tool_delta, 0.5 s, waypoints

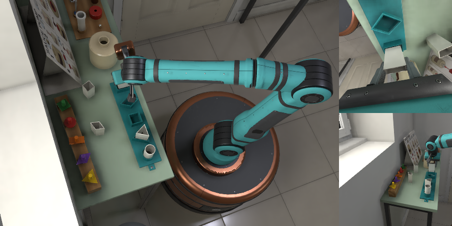R 39 1311 675, -14 93 35, -93 0 -36, 48. Camera 1401, 15 91 38, 99 -16 0

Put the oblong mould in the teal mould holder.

R509500523499500500491
